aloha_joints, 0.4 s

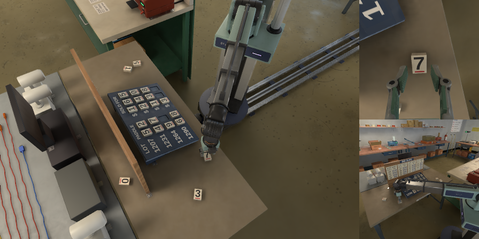R joints -8 87 148 148 0 -87 151, 796 106 52, -1 0 -100, -60 80 0, 46. Torso joints 682. Base. Camera 1271 192 1100, -47 -23 -85, -44 90 0
[-0.141, 1.516, 0.148, 0.148, 0.001, -1.522, 2.635, 0.48, 0.682, 0.000, 0.000, 0.000]

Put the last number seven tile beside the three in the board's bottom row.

[-0.142, 1.478, 0.149, 0.149, 0.001, -1.483, 2.635, 0.48, 0.682, 0.000, 0.000, 0.000]
